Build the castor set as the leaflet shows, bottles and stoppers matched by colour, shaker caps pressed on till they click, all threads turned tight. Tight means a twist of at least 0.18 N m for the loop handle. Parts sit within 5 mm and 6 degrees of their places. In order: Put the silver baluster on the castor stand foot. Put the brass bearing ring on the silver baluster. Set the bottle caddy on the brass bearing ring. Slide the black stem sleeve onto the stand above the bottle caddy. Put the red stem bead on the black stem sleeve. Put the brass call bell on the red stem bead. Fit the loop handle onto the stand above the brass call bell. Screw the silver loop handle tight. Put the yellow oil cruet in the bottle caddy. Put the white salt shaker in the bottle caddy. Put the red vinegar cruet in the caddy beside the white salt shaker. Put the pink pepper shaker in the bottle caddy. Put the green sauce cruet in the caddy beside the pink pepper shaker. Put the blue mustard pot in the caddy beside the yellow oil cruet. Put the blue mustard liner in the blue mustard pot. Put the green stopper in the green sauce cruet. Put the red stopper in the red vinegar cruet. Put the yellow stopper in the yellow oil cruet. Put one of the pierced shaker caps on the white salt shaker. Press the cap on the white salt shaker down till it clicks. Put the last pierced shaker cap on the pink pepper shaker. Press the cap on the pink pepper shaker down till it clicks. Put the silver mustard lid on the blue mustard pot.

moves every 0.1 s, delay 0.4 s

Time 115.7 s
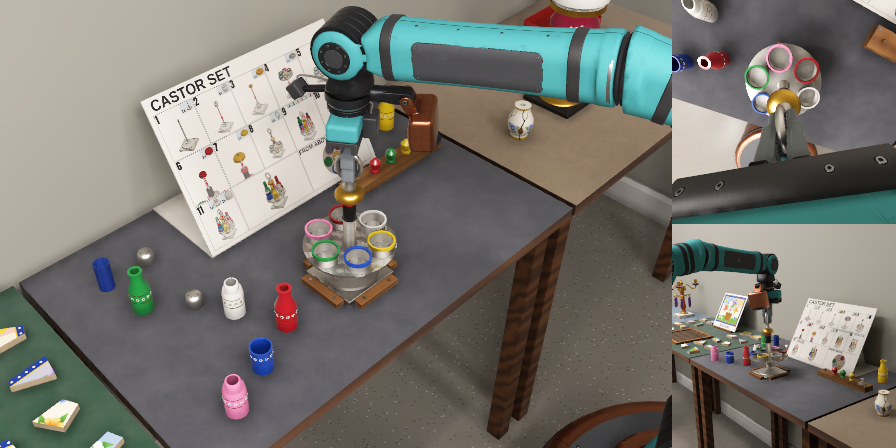C541 R503696501500600500521500598008

R501499500
hold
R502499500500485500500
R502499499500463500500
R502499499500443500500
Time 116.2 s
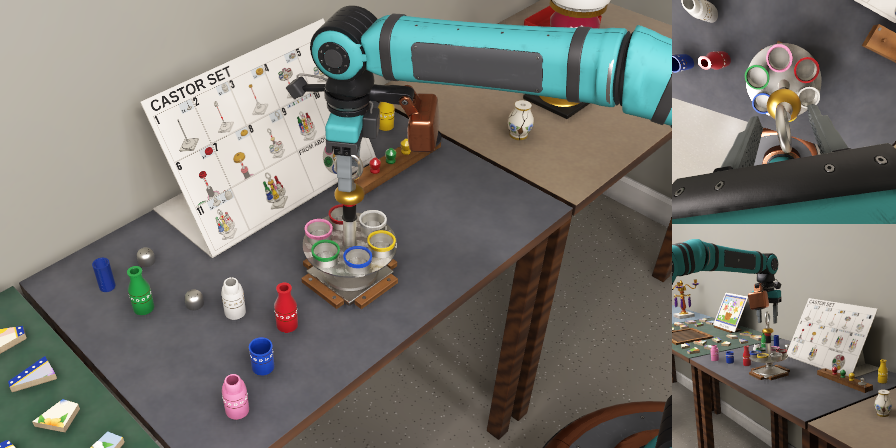C541 R503696501500600500521500598056

R501498499500435501500
R501498500500433501500
R501498500500433500500
R501499500501433500500
R501499499501433500500
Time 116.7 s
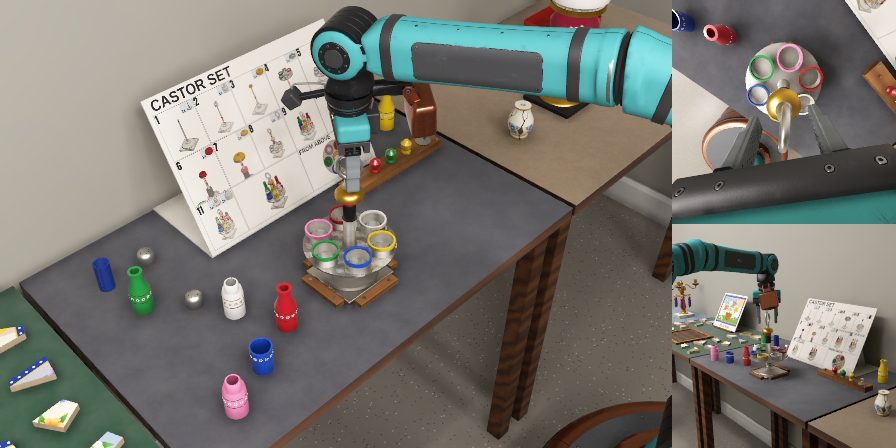C541 R503696501500600500468500595056

R501499499500433501500
R502498499500433500500
R502498500500433500500
R502498500500433500500
R501499500500433501500
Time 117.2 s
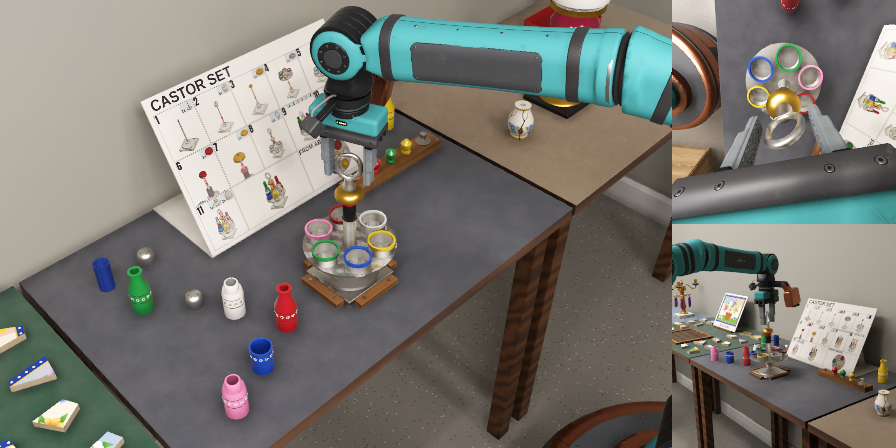C541 R503696501500600500403500524056

R501499500500445501460
R501499499500467501460
R502498499500487500460
R501498499500498500467
hold
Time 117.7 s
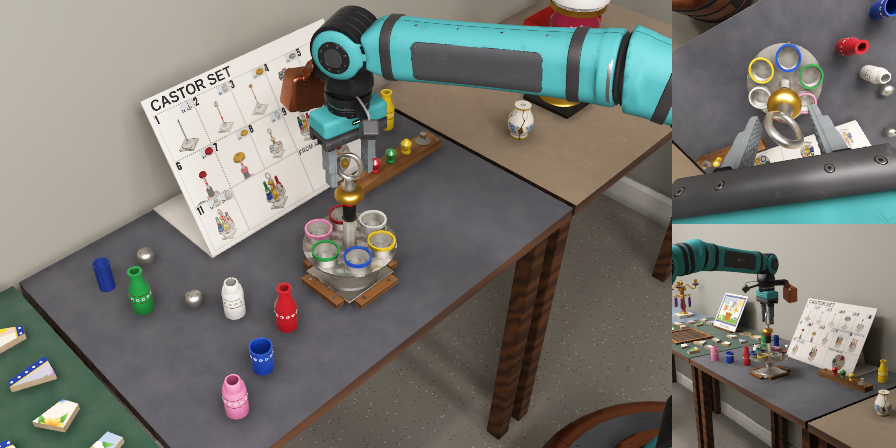C541 R503696501500600500431500428044

R501499500
R501499500500512500500
R501499500500534500500
R501499500500554500500
R501499500500565500500
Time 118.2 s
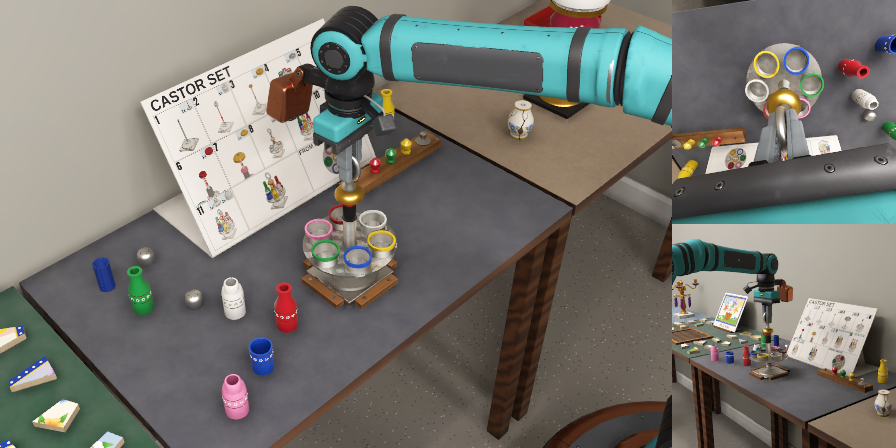C541 R503696501500600500435500424008

R501499500500568500500
R502499500500569500500
R502499500500569500500
R502499500500569500500
R502498500500564500500
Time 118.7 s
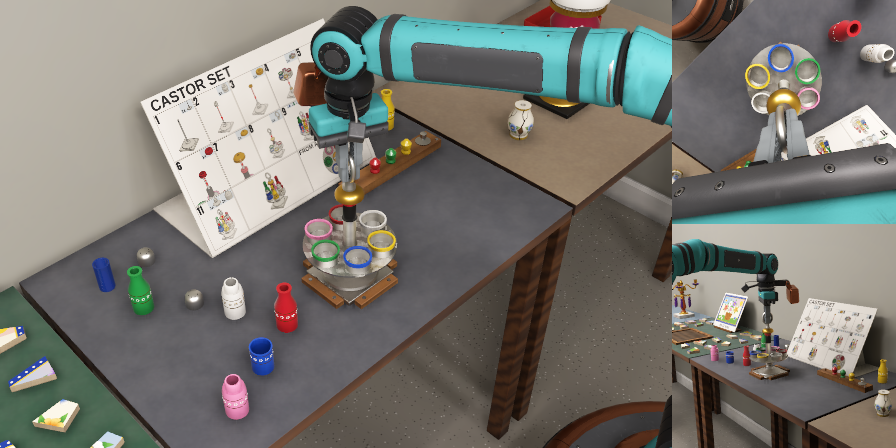C541 R503696501500600500401500486008

R502498500500544500500
R502498500500523500500
hold
hold
hold
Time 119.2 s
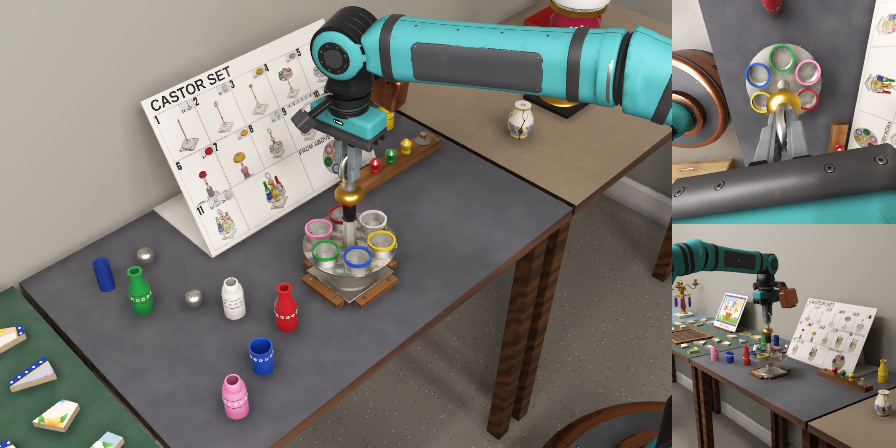C541 R503696501500600500430500571008

R502498500500505500500
R502498500500507500500
R502498500500507500500
hold
hold
hold
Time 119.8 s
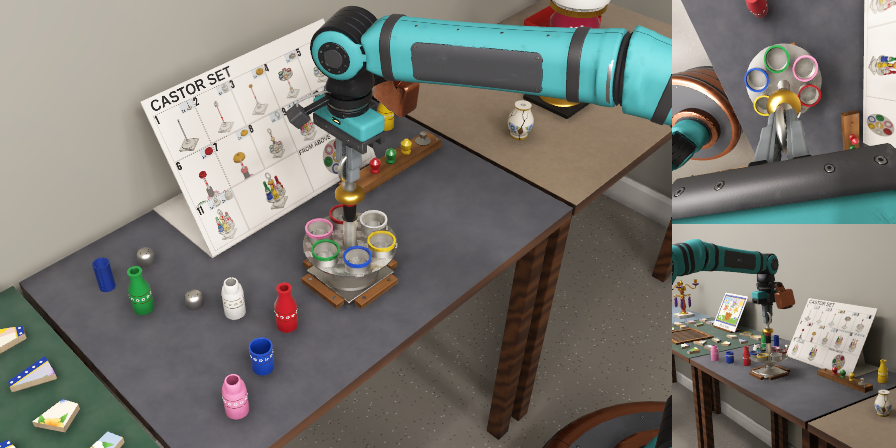C541 R503696501500600500435500576008

R502498499500502500516
hold
hold
R501499500
R501494500
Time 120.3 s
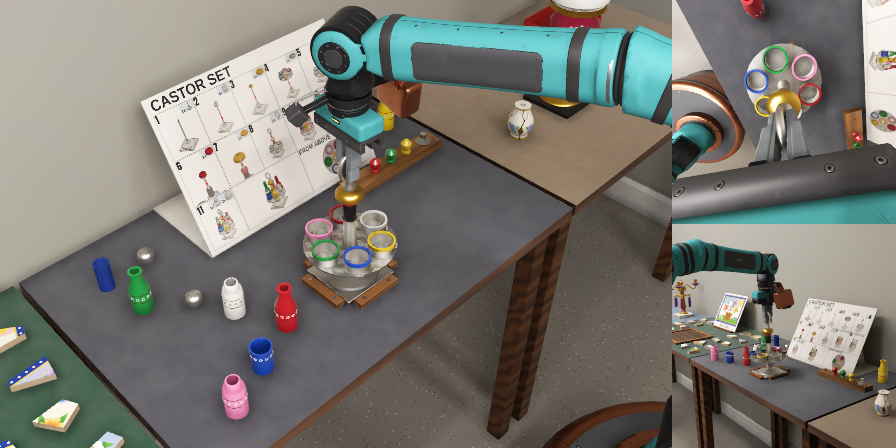C541 R503696501500600500438500578014

R501483500
R501469499
R501456499
R502453500
R502458502
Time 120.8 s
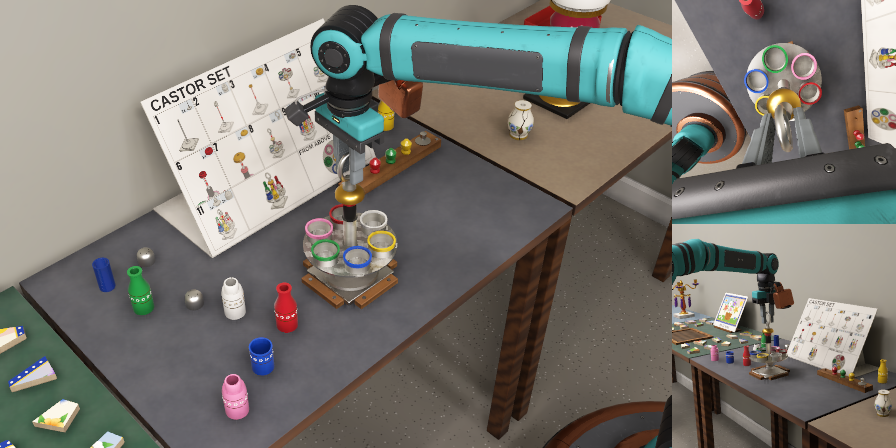C541 R503695502500600500439500579024

R503473510
R505489523
R508504539
R511514555
R513521565500500501532
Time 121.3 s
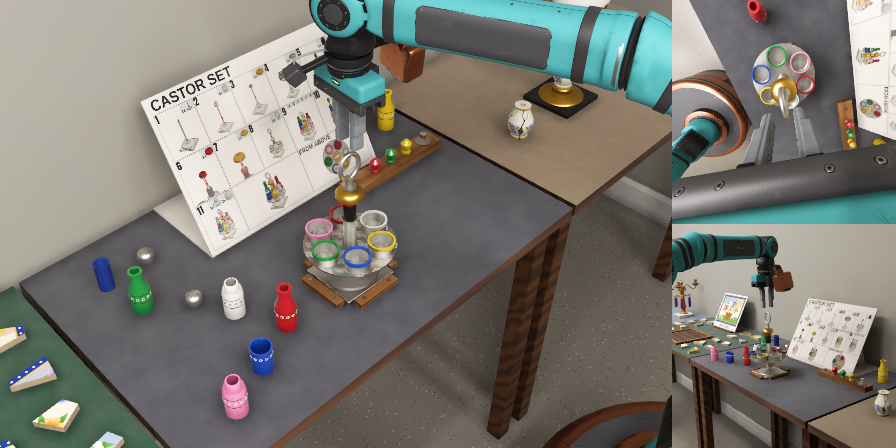C541 R503678502500600500439500579024

R514525570
R513526569
R513525565501502500500
R512525563500506502500
R513526563498511505500
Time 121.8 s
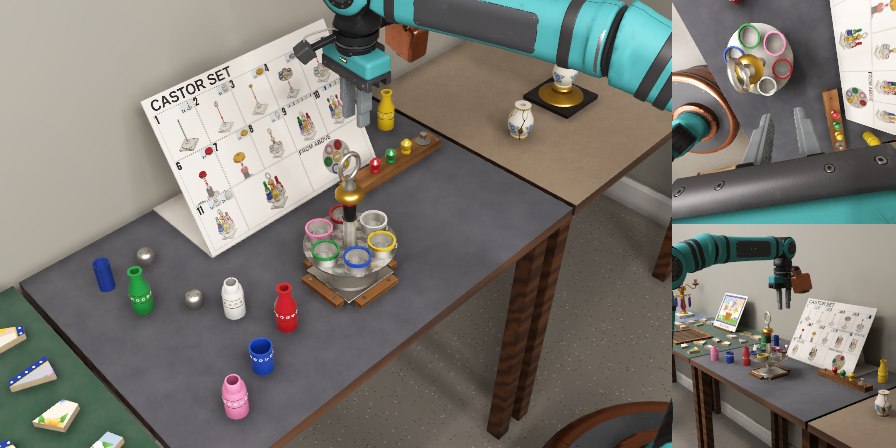C541 R507684525499600499439500579047

R513527566496517508500
R513528568494523511500
R513529569494527513500
R514530570495529515500
R514530570496530516500
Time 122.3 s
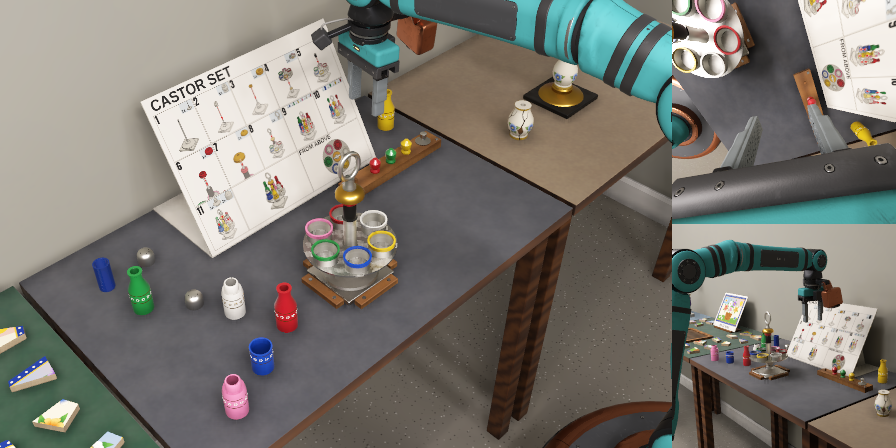C541 R513697556493600496450500587056

R514530570498531517500
R513530569499530517500
R513530568501528516500
R512527563501524514500
R510524556502519511500
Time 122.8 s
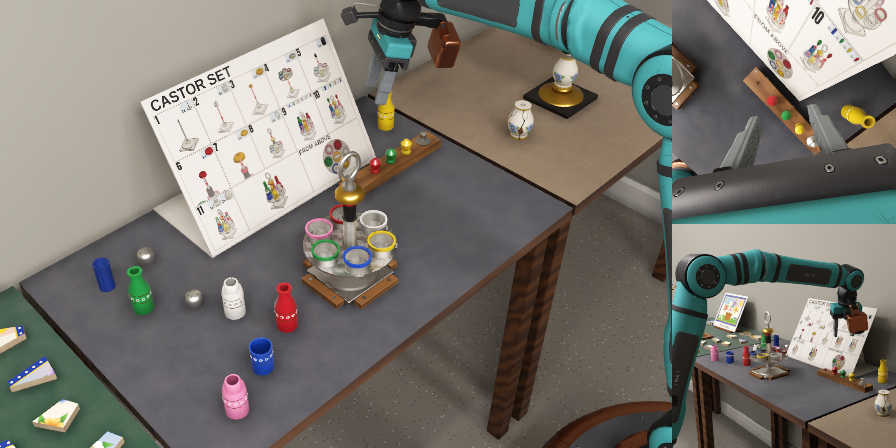C541 R518709583471596496487500599056

R508518544502513507500
R506513532502508504500
R503507519501505502500
hold
hold
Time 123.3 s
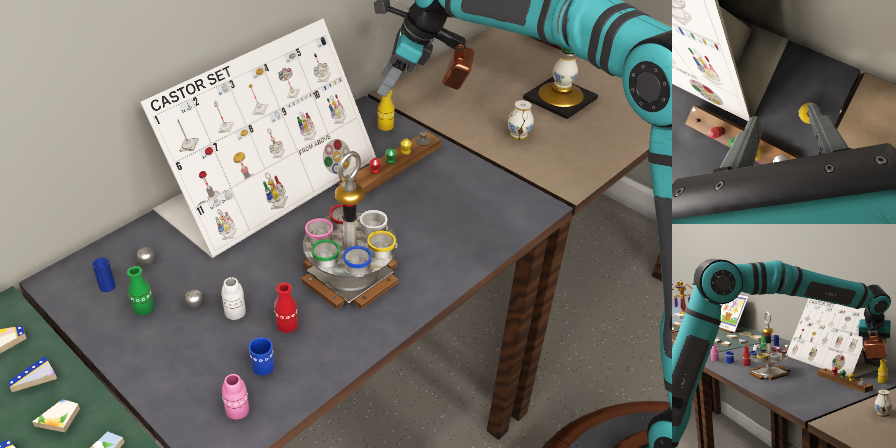C541 R523721610454588509521500598056

hold
hold
hold
hold
R500499499
hold
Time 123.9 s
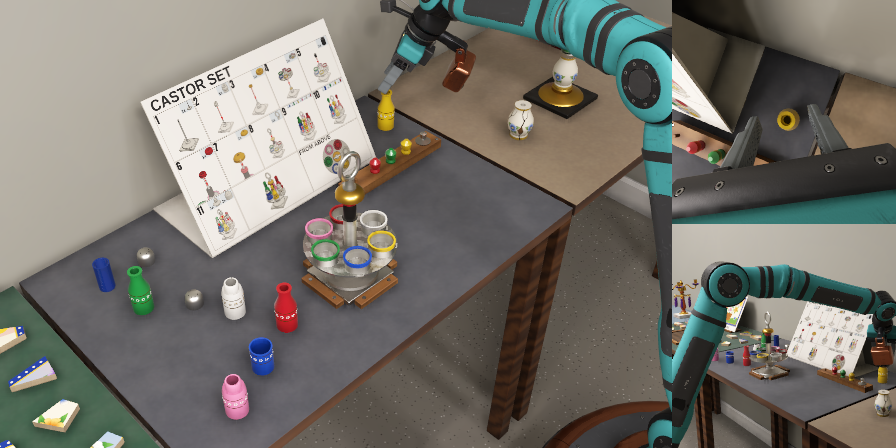C541 R524723615453588512525500597056

hold
R500507499
R501517499
R501529499
R501535499
R500535499
R500531499
R500523499
R501516499
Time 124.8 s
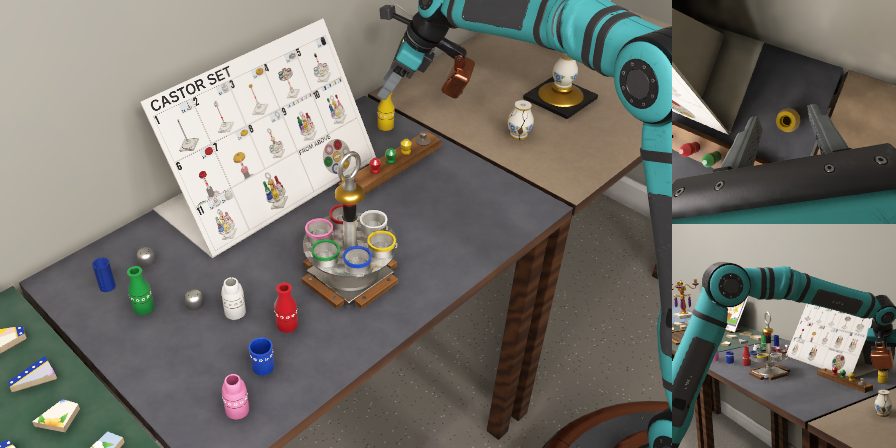C541 R524731615453588512525500597056

R501508499
R501503499500500500493
hold
R501499500500500500493
hold
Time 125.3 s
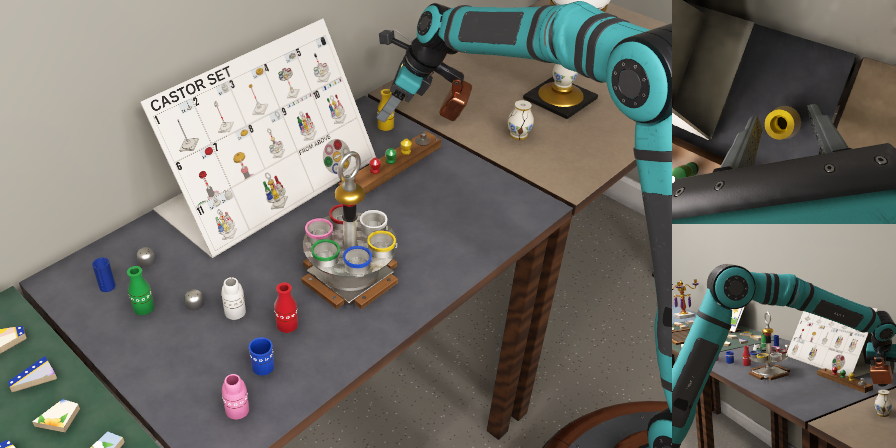C541 R523741615453587512525500597056

R500498500501500500493
R500498499
R500498499500500500493
hold
R501497499
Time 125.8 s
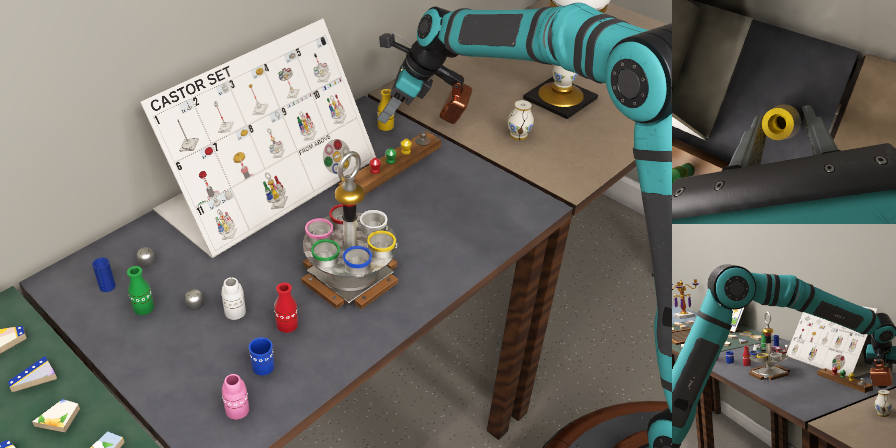C541 R524742615453588512525500597036

R501490496
R500480491501500500493
R499471475
R499466458
R499466441500500501500
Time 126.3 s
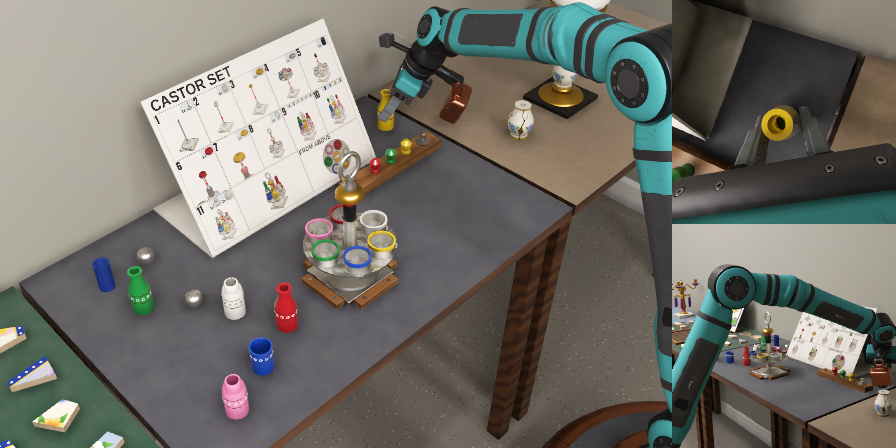C541 R523742615453588512525500597035

R498469431
R498474426
R498477424
R498479424
R498481423
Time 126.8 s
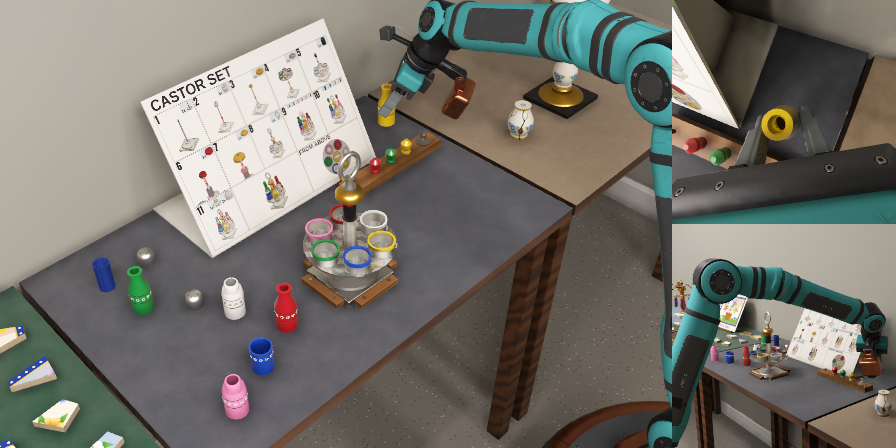C541 R523730600453587513526499597035

R498482423
R498483423
R498484423
R498486422
R498488422
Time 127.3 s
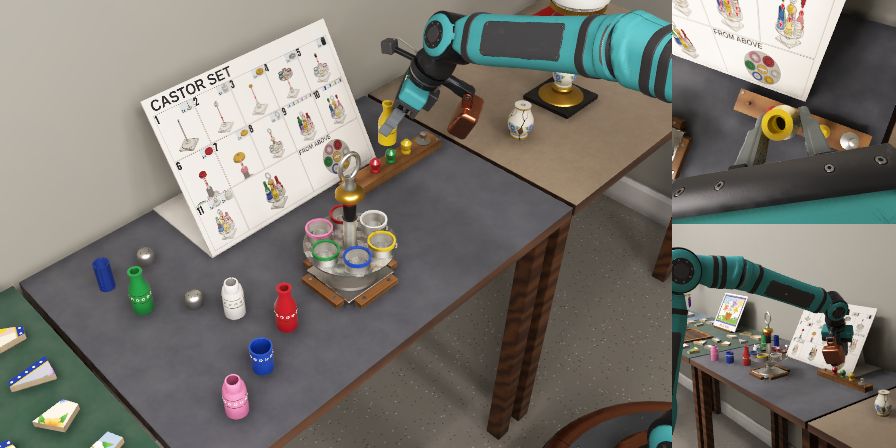C541 R521721567453587513526499597035

R498489422
R498491422
R498493424
R498496431
R498498441
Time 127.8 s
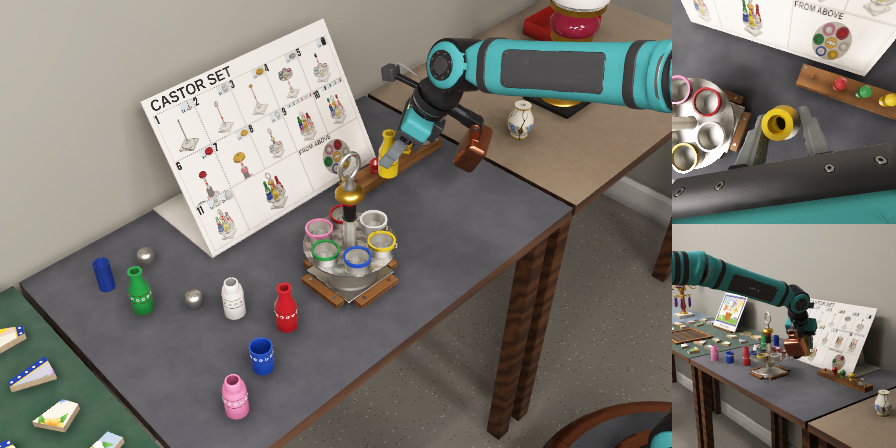C541 R520716534453587513526499597035

R499501456
R500502469
R500502483
hold
hold
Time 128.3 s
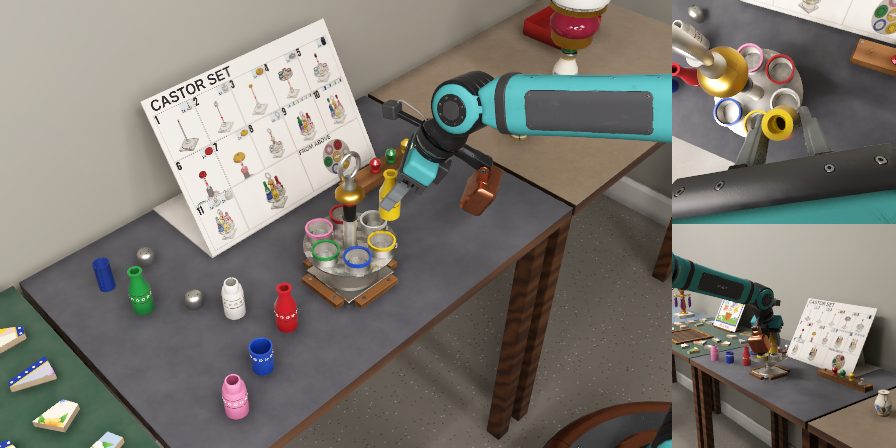C541 R519714504453587513526499597035

hold
hold
hold
R501498500
hold
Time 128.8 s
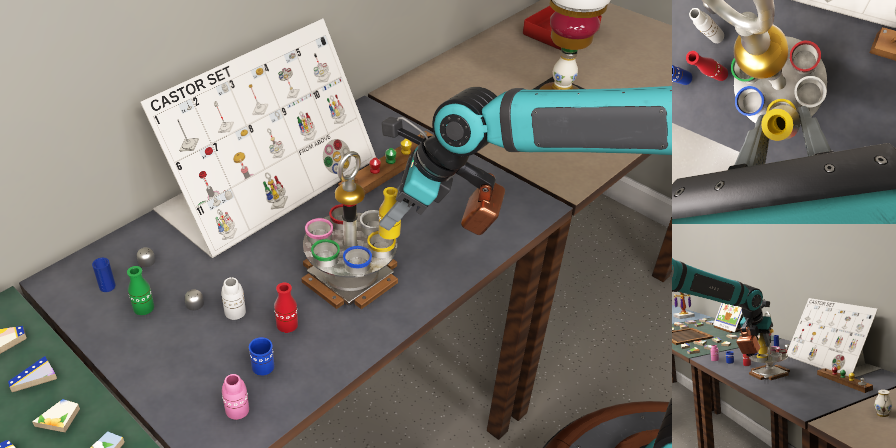C541 R518715499453587513525500597035

hold
R495500498
R490502495
R490504495
R494505497
R499505498
R501506499
R501510499
R501513500
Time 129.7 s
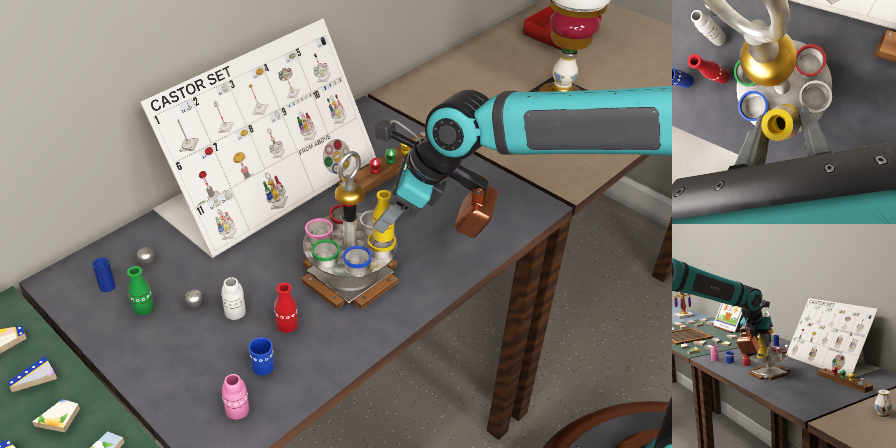C541 R515716498453587513525500597035

R501514500
R501511499
hold
hold
R501499500
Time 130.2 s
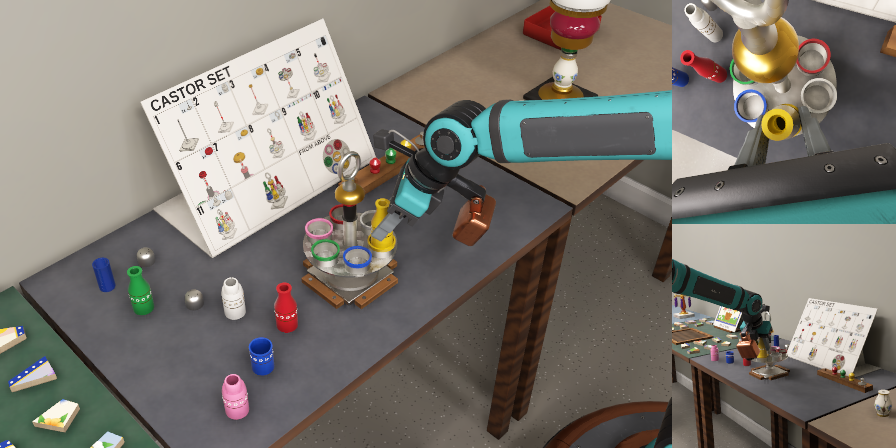C541 R515721498453587513525500597035

hold
hold
R501499499500500499510
R501499499500500500509
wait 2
R501493500500500500500
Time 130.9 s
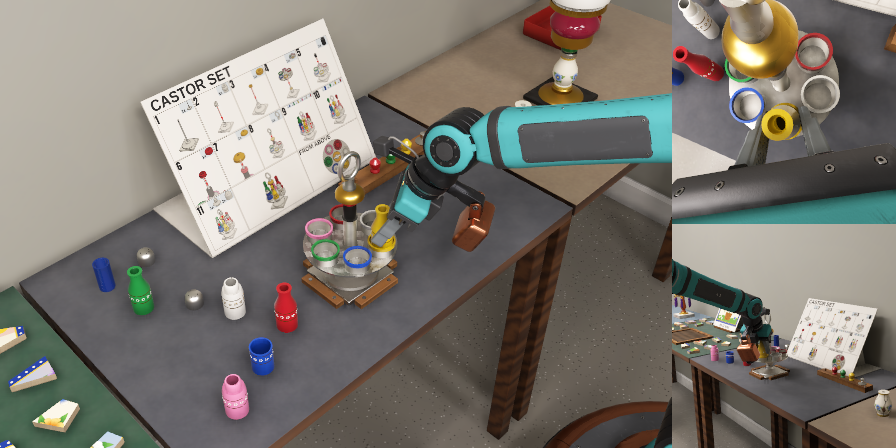C541 R515723498453587513525500597035

R501483500
R501467500
R501450499
R501436499
R501428499
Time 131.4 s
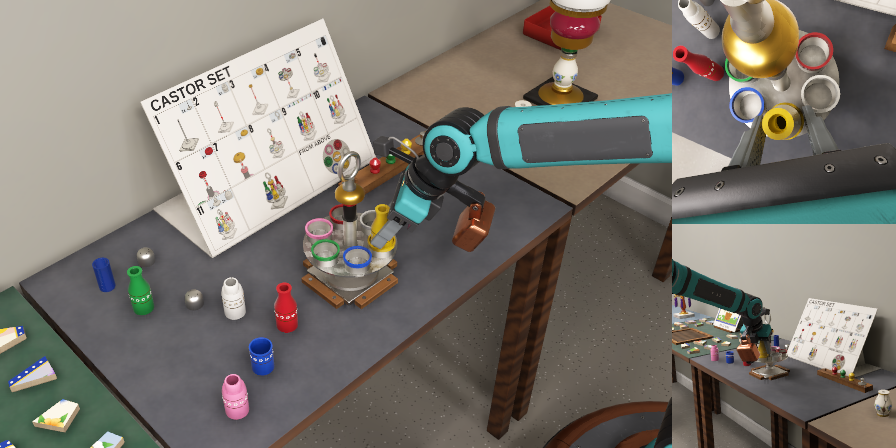C541 R515722497453587512525500597044

R500429499500499500500
R499436499500497500500
R493445497500491501500
R483454495500482501500
R470466491500472502500
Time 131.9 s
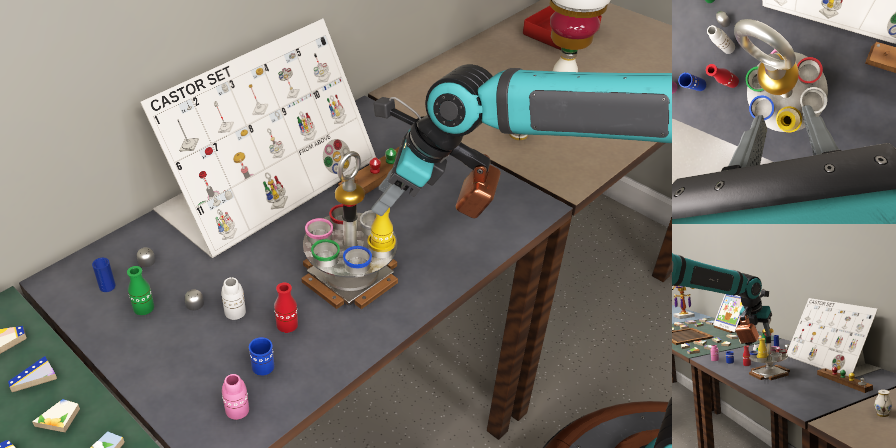C541 R515699497453587513525500597044

R456480487500462502500
R448495483499454502512
R445508482499448503500
R447517483498445503500
R451522484498444503500
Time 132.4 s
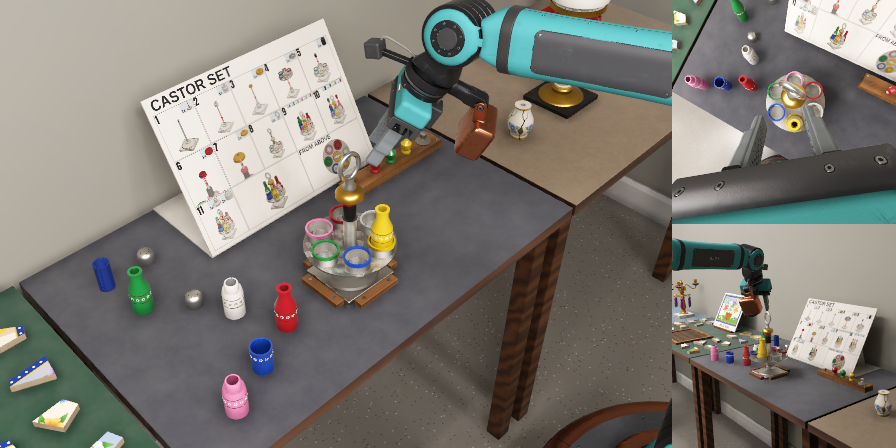C541 R509678496451587501503500600044

R454526485498445503500
R458528486497445502500
R460531487497445502500
R462534487497444501500
R463538487497444501500
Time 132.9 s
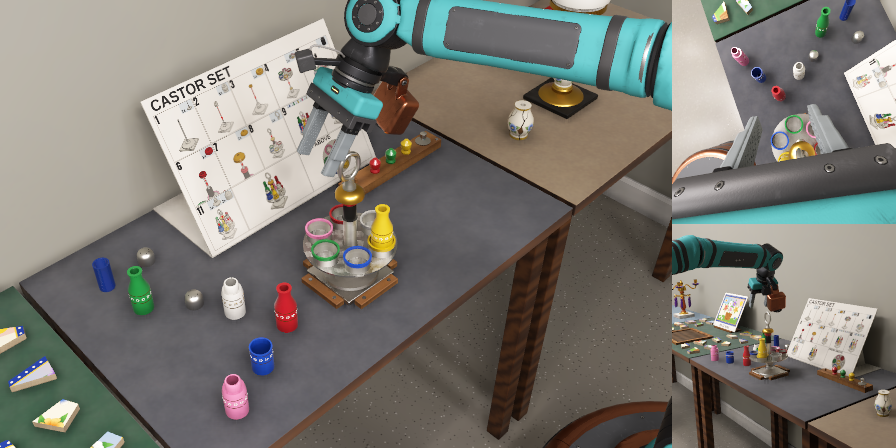C541 R486683489463586464431500573056

R465541488497445500500
R466546489496446500500
R469550489497448499500
R474552491497455499500
R481549493498464499500
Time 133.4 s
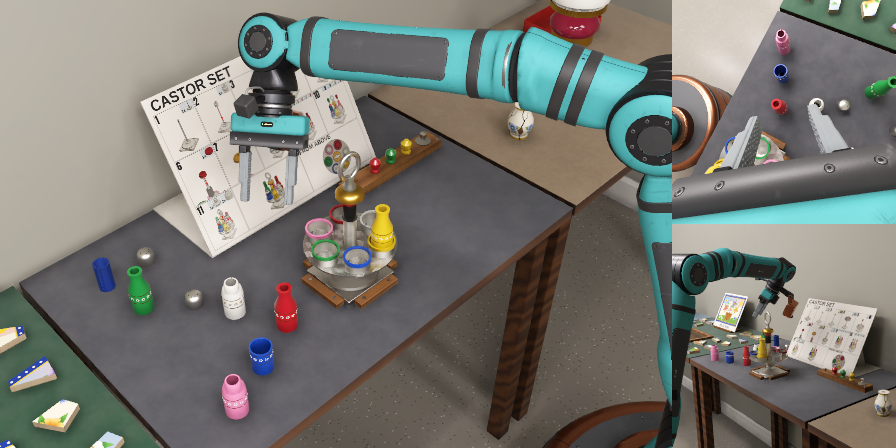C541 R468698484501584445400500498056

R489540496499476499500
R495530498500486500500
R499519499
hold
R501502499500500500500
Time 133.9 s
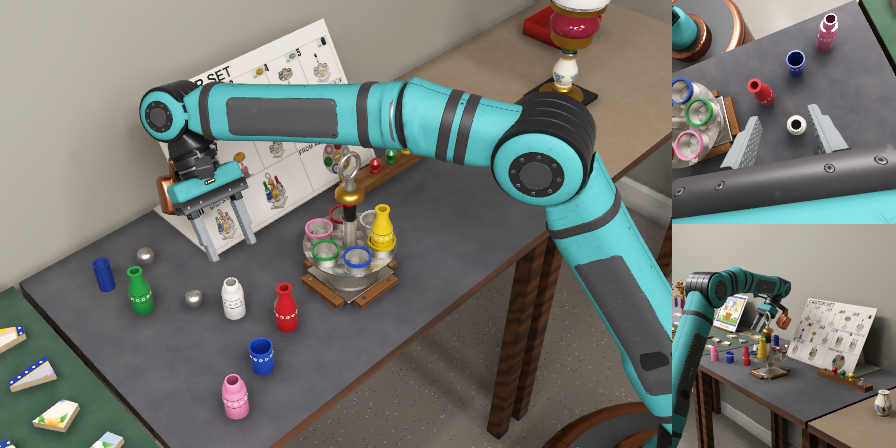C541 R456720480538581455424500435056

hold
hold
hold
R501509500
R501520501
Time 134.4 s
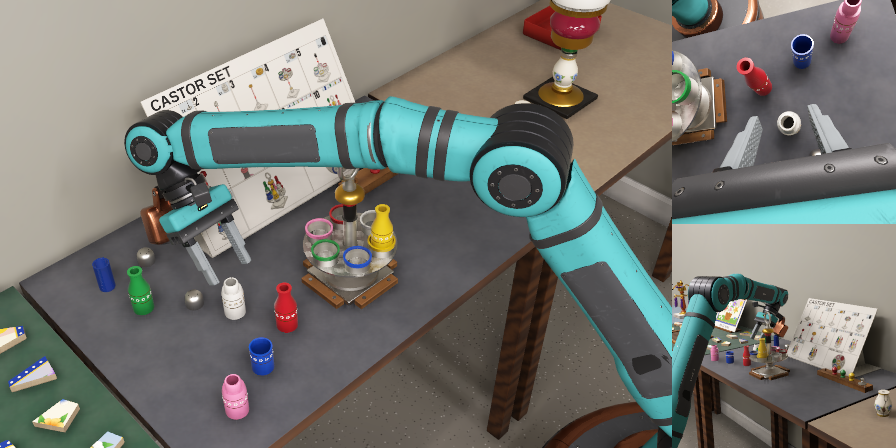C541 R455727480542581459430500429056

R500532501
R501535500
R501529499
R502520499
R501510500
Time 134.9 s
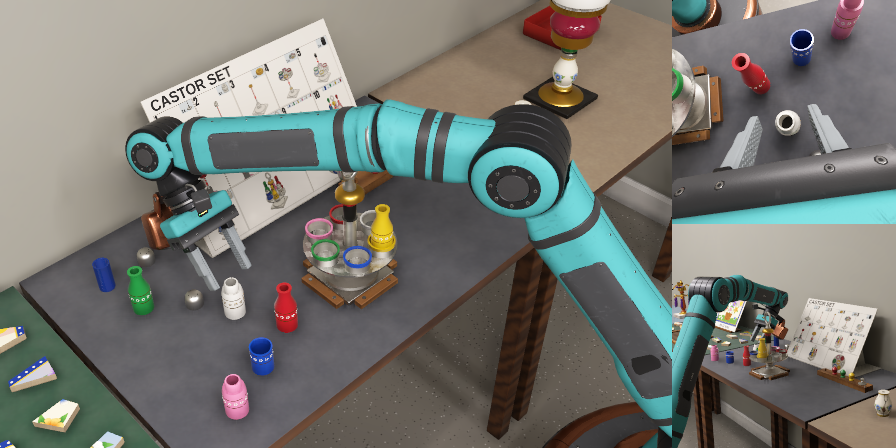C541 R455733480542581459430500429056

R501503500500500501493
hold
R501498500500500500493
R501499500500500500493
R501499500500500500493
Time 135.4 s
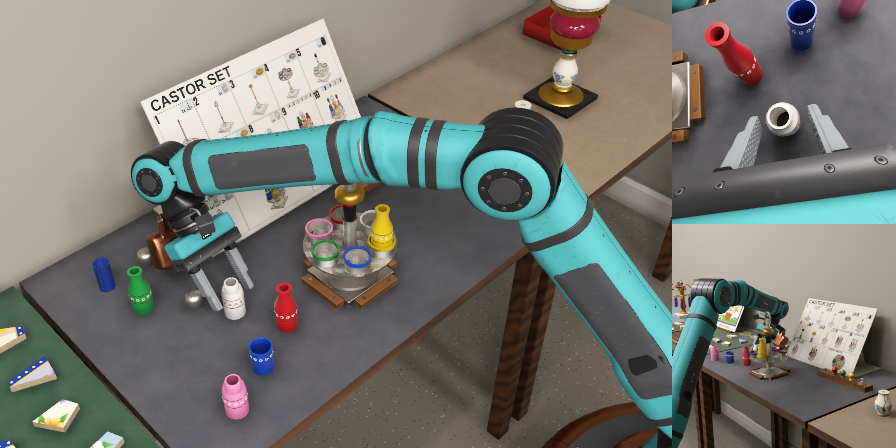C541 R455742480542581459430500429053

R501499499500500500493
R501498499500500500493
R501498499500500500493
hold
R501498500500500500493
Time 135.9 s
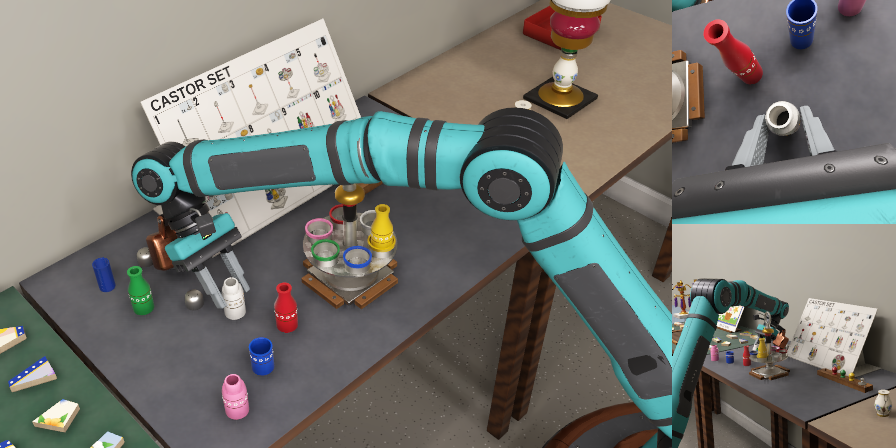C541 R455742480542581459430500429036

R502496500
R503488499500502500500
R506477499500504500500
R514461505500509501500
R523450515500515501500
R532447531500523500500
R538450544500528500500
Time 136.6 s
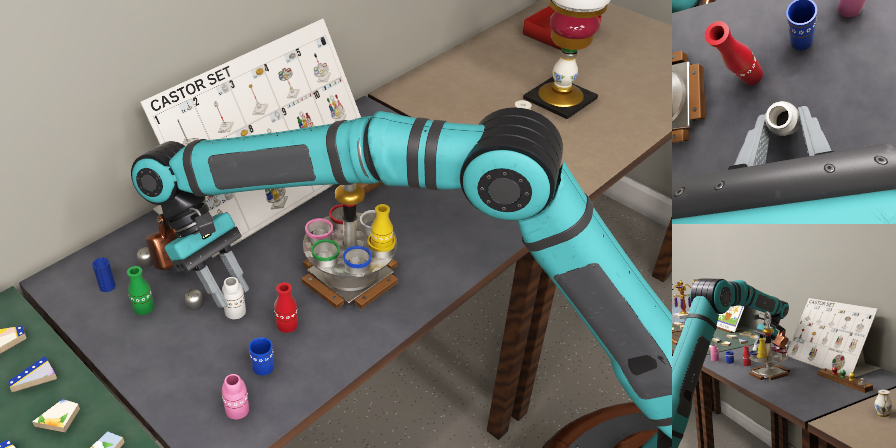C541 R455740480542581458429500430035

R542458554500531500500
R545463558500531500500
R548469558500529500500
R551474557500525500500
R555481551501517500500
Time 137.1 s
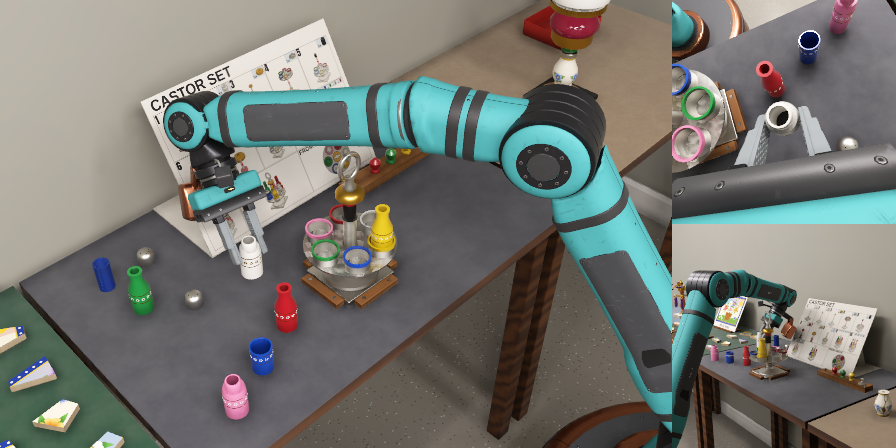C541 R466721491528581448412500453035

R559487543501510500500
R559495525
R556502507
R549509485
R540513471
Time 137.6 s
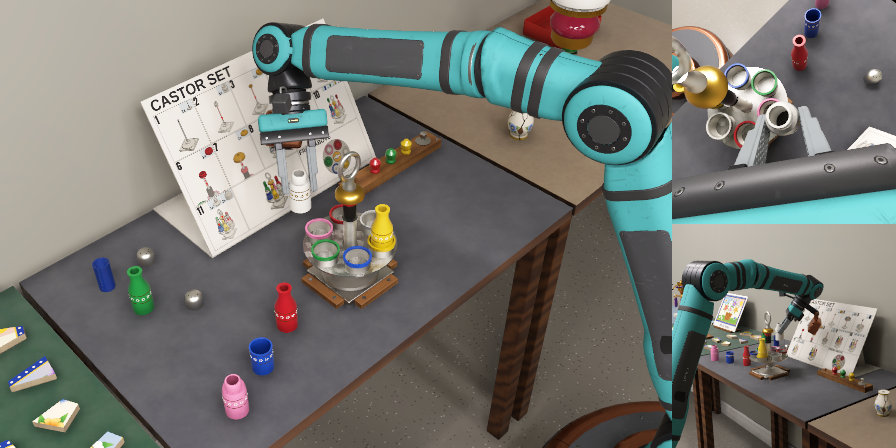C541 R487710515506581441401499489035

R529512469
R519509475
R509504486
R504501493
hold
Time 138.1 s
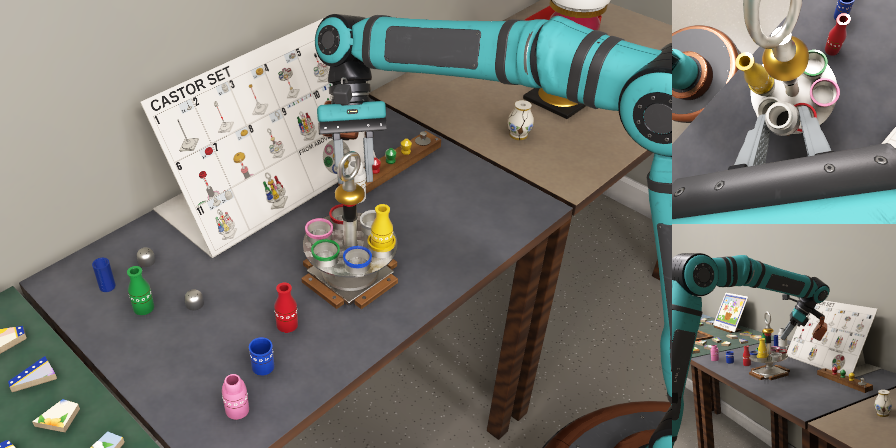C541 R509712513505581442400499491035

hold
hold
R504501503
R506504506
R506506506
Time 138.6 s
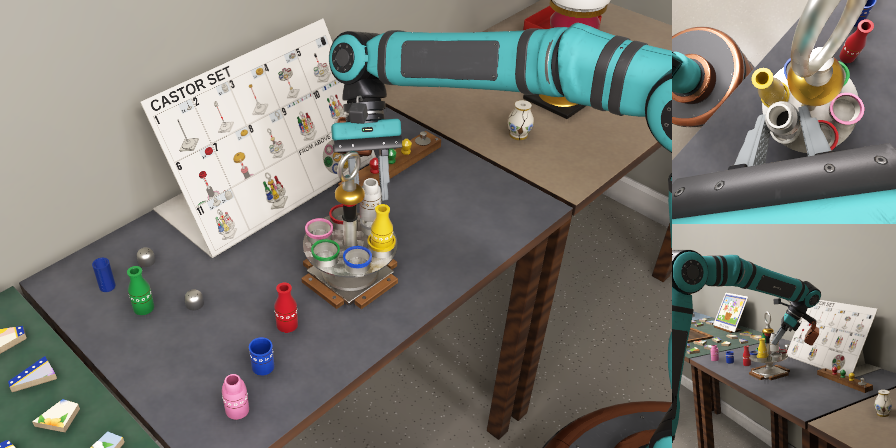C541 R512714508505581442400500491035

R504506503
R502505501
R502506500
R501509500
R501513500
R501513500
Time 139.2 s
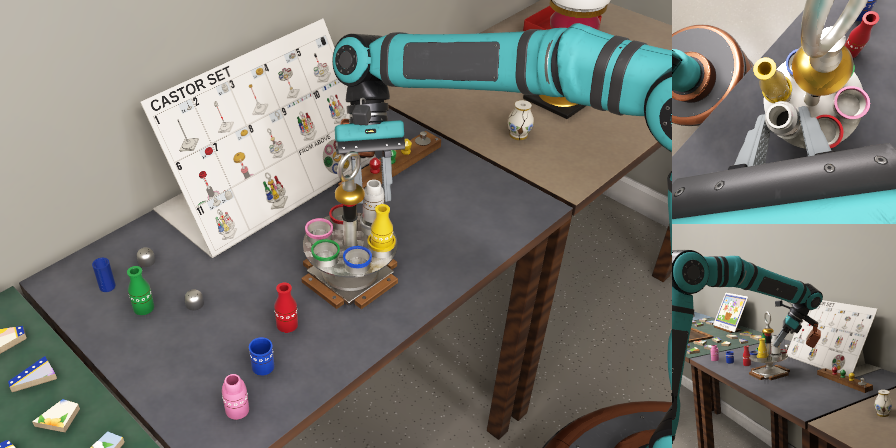C541 R513717510505581442400500491035

R501511500
hold
hold
hold
hold
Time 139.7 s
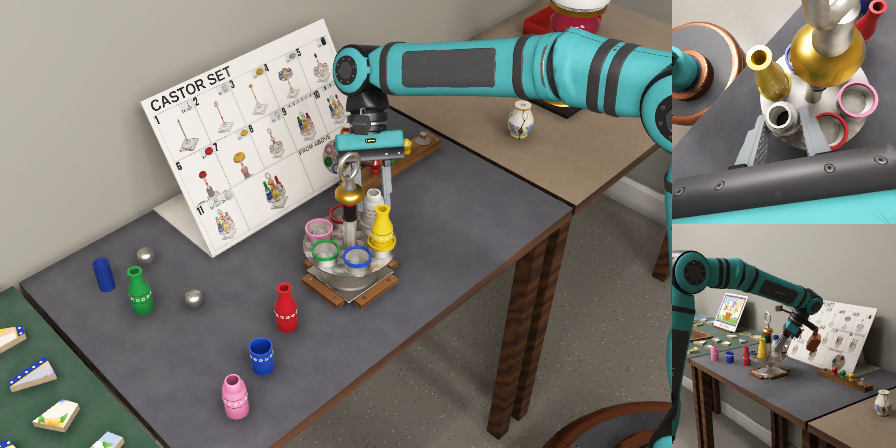C541 R513722510505581442400500491035

R501499499500500500510
R501499499500500500509
hold
hold
R502493500
R502482500
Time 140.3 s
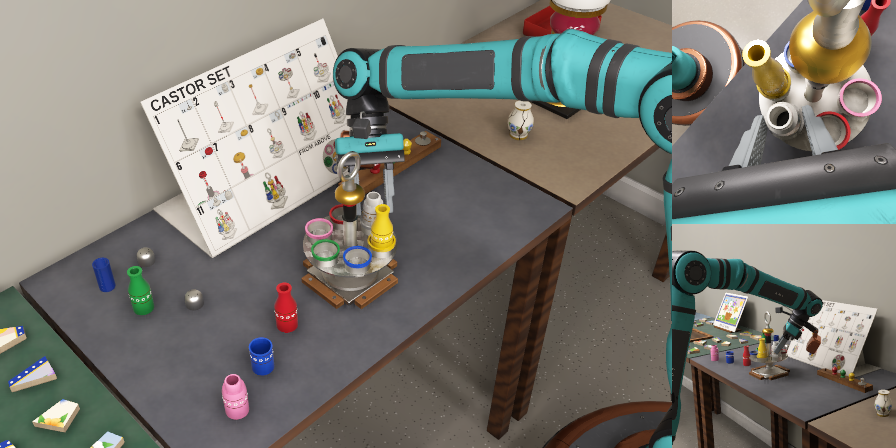C541 R513723510505581442400500491044

R502469500
R501458500
R501457502
R503464505
R498477508500499500500
R488489510500497500500
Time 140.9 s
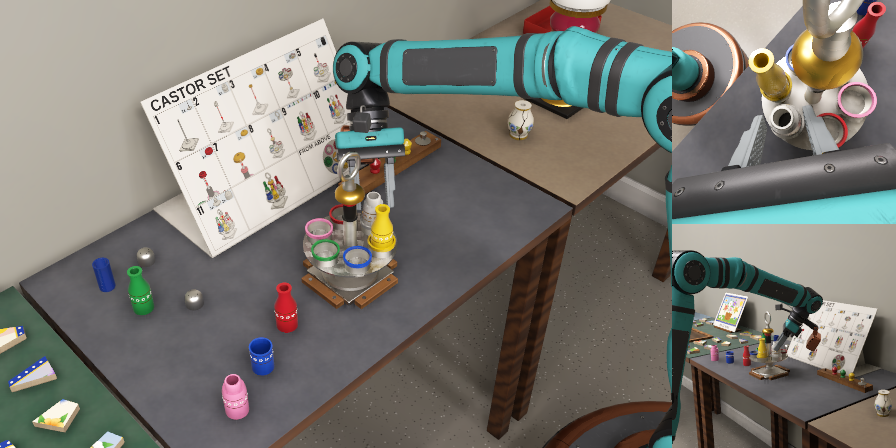C541 R513717510505581442400500491044

R469499508500494500500
R451507502501489500500
R438513494502485500512
R431518485503481501500
R430520477504479501500
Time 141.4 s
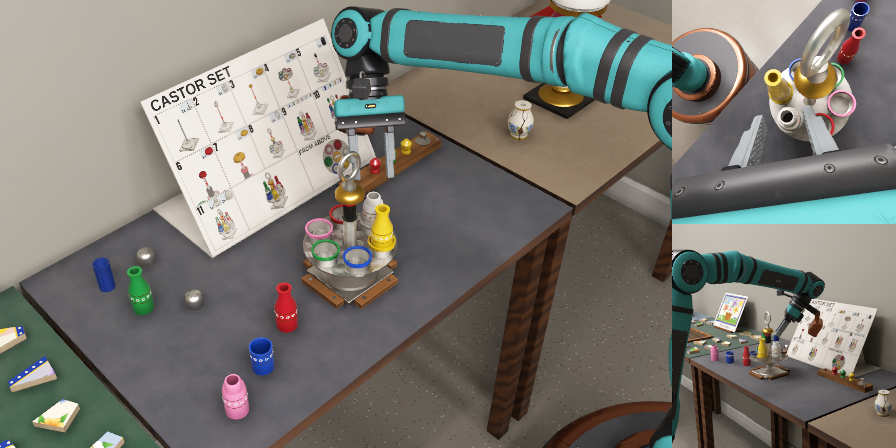C541 R511705513506581442401500489044

R433522469504477502500
R441522461504477502500
R452522452503478503500
R470520445502479503500
R491516440502481502500
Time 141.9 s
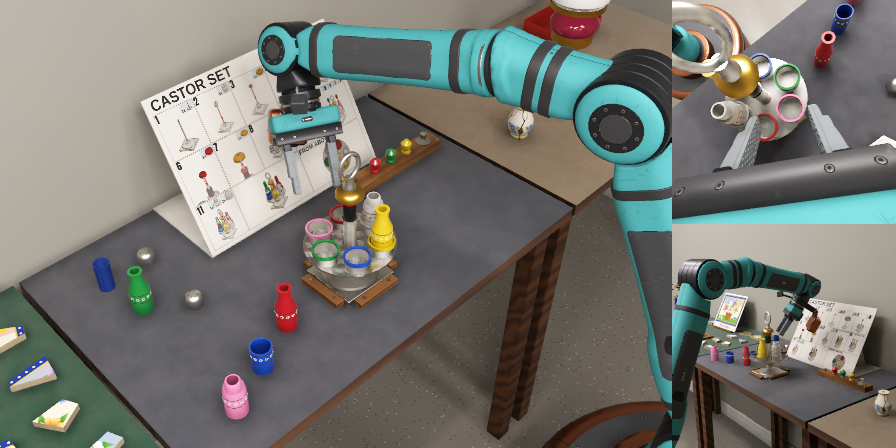C541 R484712509520584449407501465056

R510511441502484502500
R523506447502488502500
R526503458501492502500
R523500471
R516499482500498501500
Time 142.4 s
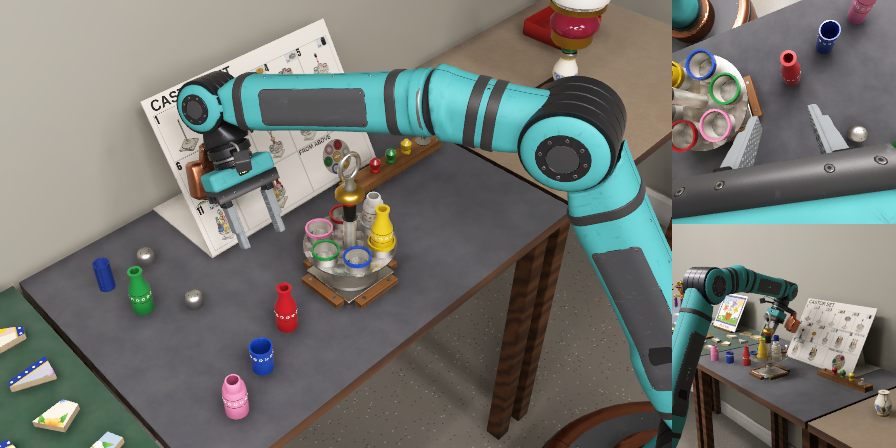C541 R468722487532586461423500436056

hold
hold
hold
hold
R502506500
